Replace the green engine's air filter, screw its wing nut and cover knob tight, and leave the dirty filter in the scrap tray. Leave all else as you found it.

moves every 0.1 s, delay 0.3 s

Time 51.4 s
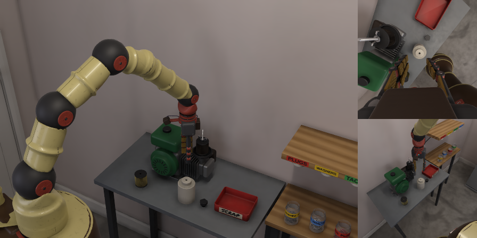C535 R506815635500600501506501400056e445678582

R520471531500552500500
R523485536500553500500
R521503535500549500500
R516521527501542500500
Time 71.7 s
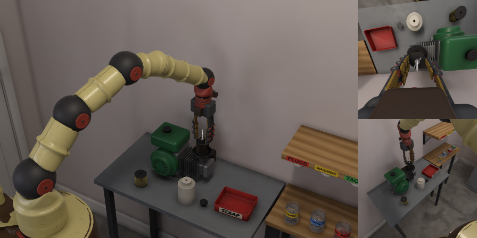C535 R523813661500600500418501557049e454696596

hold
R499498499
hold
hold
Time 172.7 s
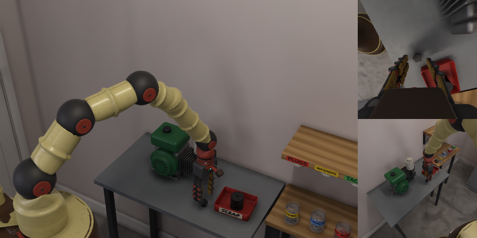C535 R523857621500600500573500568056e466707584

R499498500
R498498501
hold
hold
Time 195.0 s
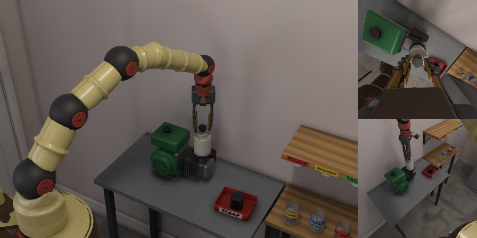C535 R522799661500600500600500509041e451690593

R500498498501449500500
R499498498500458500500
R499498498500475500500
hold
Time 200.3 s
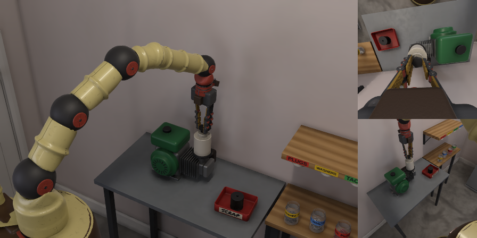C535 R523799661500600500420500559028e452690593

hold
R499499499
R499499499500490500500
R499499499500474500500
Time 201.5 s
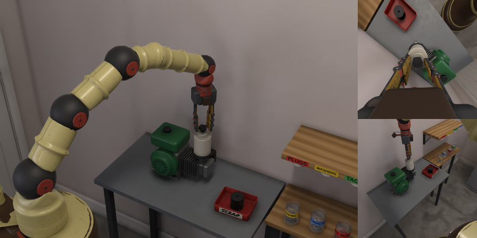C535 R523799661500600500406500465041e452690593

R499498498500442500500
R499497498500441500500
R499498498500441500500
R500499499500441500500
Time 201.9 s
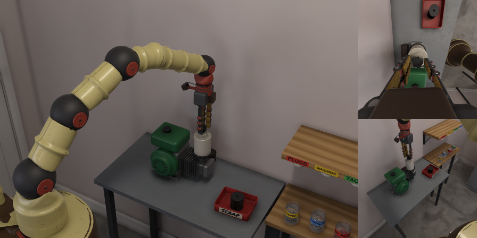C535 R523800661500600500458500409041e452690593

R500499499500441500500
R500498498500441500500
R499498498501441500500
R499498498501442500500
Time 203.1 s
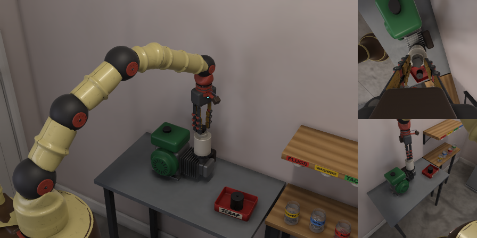C535 R523799661500600500573500568041e452690593

hold
Re504503505
hold
hold
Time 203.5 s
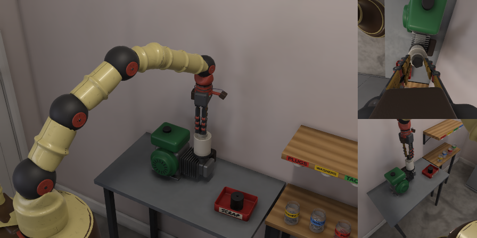C535 R522799661500600500532500595041e452690593

hold
R499498499500500500478
hold
R500498499
hold
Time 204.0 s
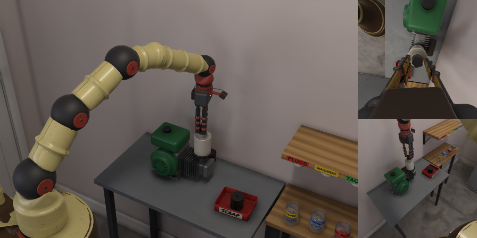C535 R523799661500600500532500595041e452689593

hold
hold
hold
hold
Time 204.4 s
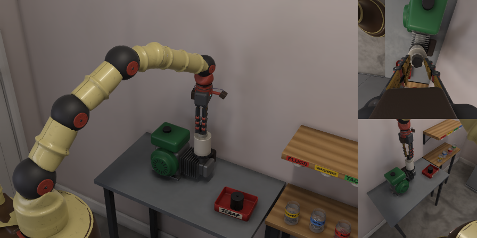C535 R523799661500600500532500595039e452690593

hold
hold
R500498498500509500500
R499498498500525500500
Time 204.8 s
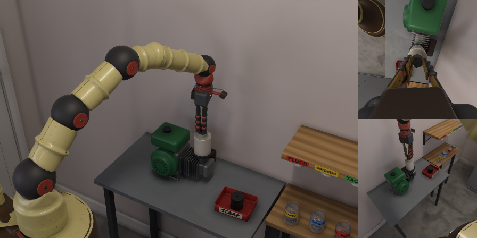C535 R523799661500600500532500595029e452690593

R499498498500541500500
R499498498500552500500
R499498499500557500500
R499498499500558500500
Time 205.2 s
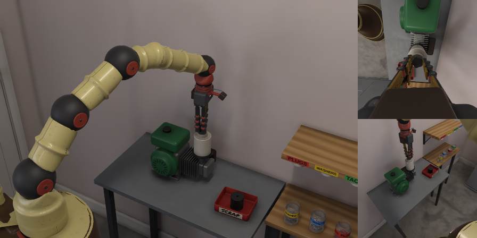C535 R523799661500600500547500588028e452689593

R499498499500559500500
R499498499499559500500
R499498498499559500500
R499499498500559500500
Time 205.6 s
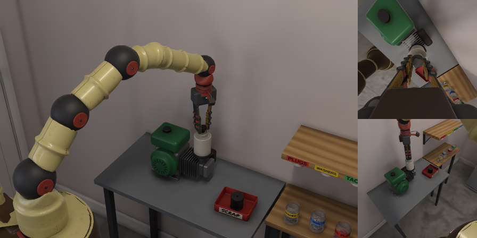C535 R523799661500600500597500526028e452689593

R499499498500559500500
R499499499500559500500
R499499499500559500500
R499499499500559500500
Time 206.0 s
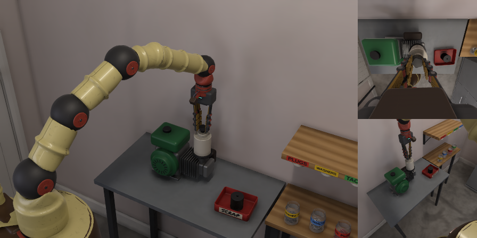C535 R523800661500600500581500441028e451689593

R499499499500559501500
R499499499500559501500
R499499499500559501500
R499499499500559501500
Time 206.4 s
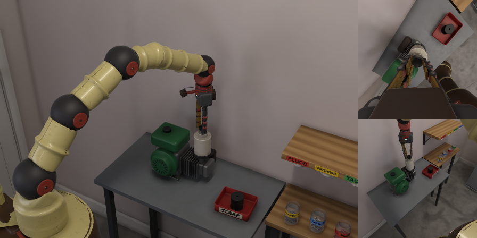C535 R523800661500600500506500400028e451689593

R499499499500559501500
R499499499500559501500
R499499499500559501500
R499499499500558501500
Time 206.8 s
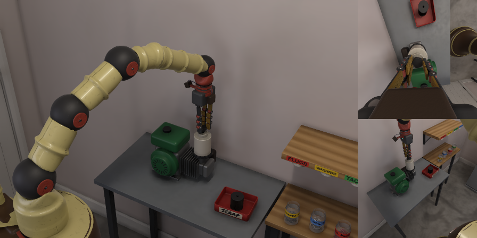C535 R523800661500600500427500432028e452690593

R499499499500555501500
R499499499500548501500
R500499499500534501500
R500499499500516500500
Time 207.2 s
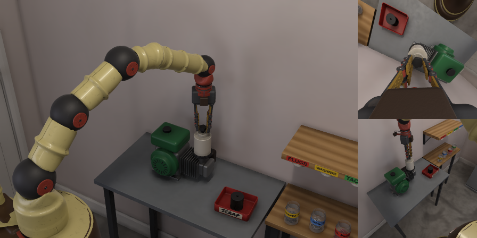C535 R523800661500600500401500512028e452690593

hold
hold
R500499499500500500512
hold
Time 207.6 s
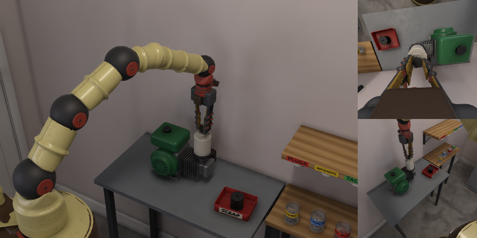C535 R523800661500600500419500559028e452690593

hold
hold
R499497498
hold
R499497498501497500500
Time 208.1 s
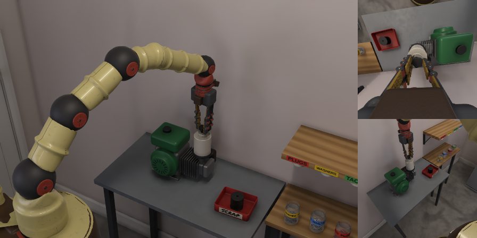C535 R523800661500600500420500560031e452690593

R499499498500483500500
R499499498500467500500
R499499499500455501500
R500498499500448500500
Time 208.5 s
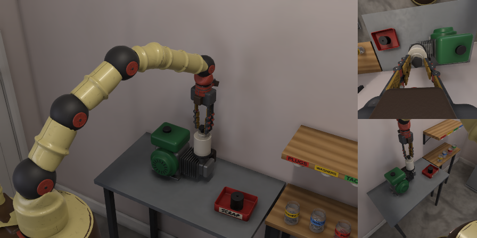C535 R522800661500600500419500558041e451690593

R500498498501444500500
R500497498501443500500
R500498497500444500500
R500498498500444500500
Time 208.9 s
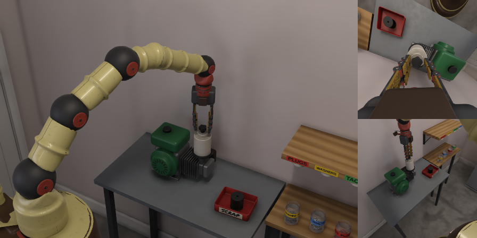C535 R522800661500600500400500500040e452690593

R500499498500444500500
R500498498500444500500
R500498498500444500500
R500498499500444500500
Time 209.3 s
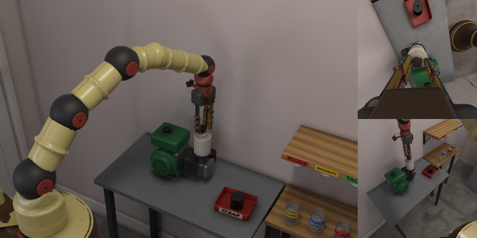C535 R522800661500600500434500425041e452690593

R500498498500444500500
R500498498500444500500
R500498498501444500500
R500498499500443500500
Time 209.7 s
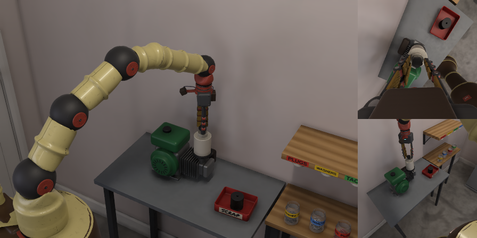C535 R523800661500600500512500401040e452690593

R500498499500443500500
R500499499500444500500
R500499499500444500500
R500498499500444500500
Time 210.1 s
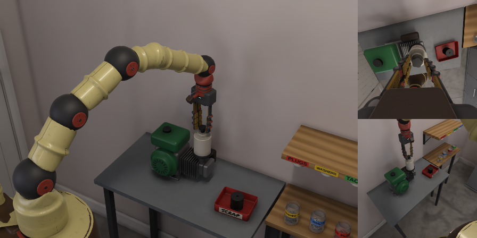C535 R523799661500600500582500443040e451690593

R499498499501444500500
R499498498501444500500
R499498498500444500500
R500498498500444500500
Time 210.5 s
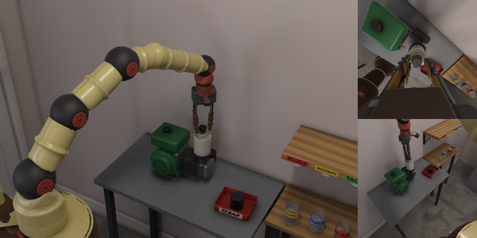C535 R523800661500600500597500523040e452690593

R500499499500444500500
R499499499501445500500
R499498498501450500500
R499497498500459500500
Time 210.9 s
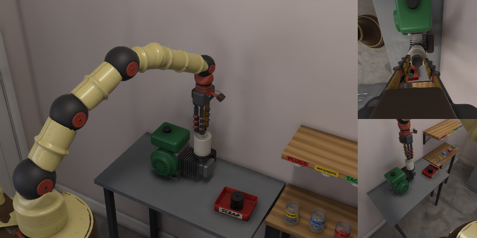C535 R523799661500600500547500588040e452690593

R500498498500477500500
R500499499500492500500
Re505502504
R499498498
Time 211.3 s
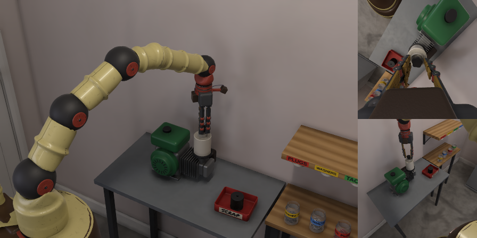C535 R523800661500600500482500598040e452690593

hold
hold
R500498498501500500478
R500498499
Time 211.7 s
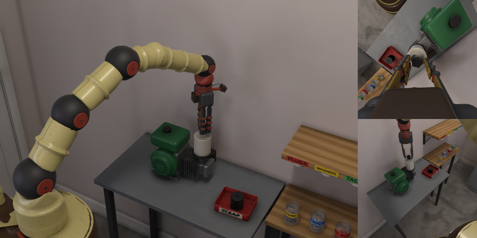C535 R523800661500600500469500595041e452690593

hold
hold
hold
hold
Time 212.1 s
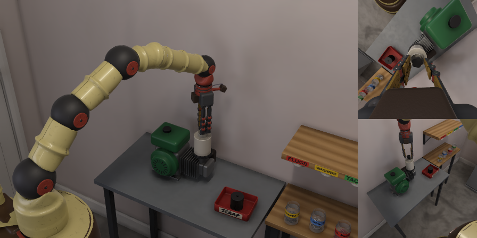C535 R523800661500600500469500595040e452689593

hold
hold
R499498498500503500500
R500498498500517500500
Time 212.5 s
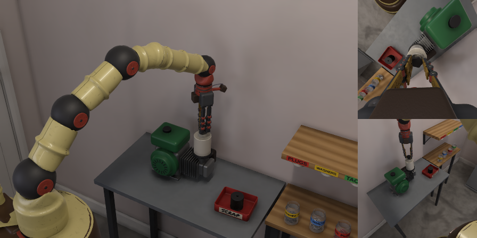C535 R523800661500600500469500595031e452689593

R500498498500533500500
R500498498500545500500
R500498498499553500500
R500498498499556500500
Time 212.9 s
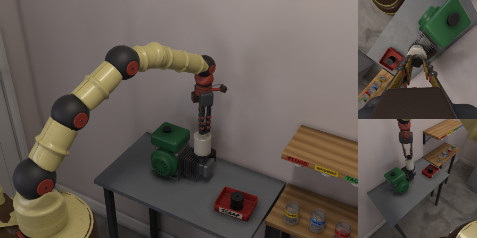C535 R523800661500600500479499598030e452689593

R500498498499556500500
R499498498499556500500
R499498498499557501500
R499498498499557501500
